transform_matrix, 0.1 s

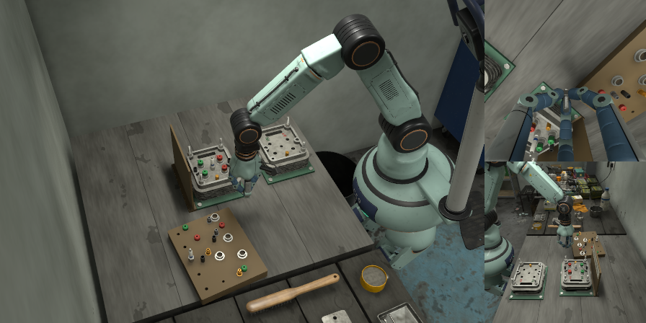R 434 -51 108, -1 1 -100, 95 31 -1, 9, tips 0 -11 146, 11 7 146, -11 7 146. Base. Camera 791 885 1287, -24 -64 -73, -94 34 1
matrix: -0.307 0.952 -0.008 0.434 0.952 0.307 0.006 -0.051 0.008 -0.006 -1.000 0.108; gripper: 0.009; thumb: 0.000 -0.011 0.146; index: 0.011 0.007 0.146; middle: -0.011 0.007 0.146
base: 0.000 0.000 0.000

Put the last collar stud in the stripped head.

matrix: -0.456 0.890 -0.008 0.417 0.890 0.456 0.005 -0.065 0.008 -0.005 -1.000 0.110; gripper: 0.000; thumb: 0.000 -0.002 0.141; index: -0.001 0.001 0.140; middle: 0.001 0.001 0.140
